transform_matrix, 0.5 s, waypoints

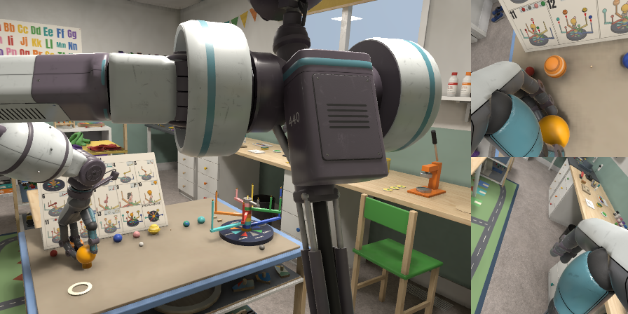R 884 -410 352, 1 0 -100, 100 0 1, 119, tips 21 -14 152, 30 130 154, 6 130 155. L 449 458 62, -30 -25 -92, -58 -72 38, 43, tips 22 -26 153, 34 -88 155, 9 -89 155. Camera -546 316 536, 94 -29 -20, -29 -96 3
right matrix: -0.002 1.000 0.006 0.884 1.000 0.002 0.001 -0.410 0.001 0.006 -1.000 0.352; gripper: 0.119; thumb: 0.021 -0.014 0.152; index: 0.030 0.130 0.154; middle: 0.006 0.130 0.155
left matrix: 0.756 -0.583 -0.297 0.449 -0.651 -0.718 -0.247 0.458 -0.069 0.380 -0.922 0.062; gripper: 0.043; thumb: 0.022 -0.026 0.153; index: 0.034 -0.088 0.155; middle: 0.009 -0.089 0.155

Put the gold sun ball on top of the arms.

right matrix: 0.000 1.000 0.001 0.884 1.000 0.000 0.000 -0.411 0.000 0.001 -1.000 0.351
left matrix: 0.756 -0.583 -0.298 0.466 -0.651 -0.717 -0.247 0.411 -0.069 0.381 -0.922 0.102; gripper: 0.028; thumb: 0.023 -0.041 0.150; index: 0.033 -0.080 0.153; middle: 0.009 -0.081 0.152
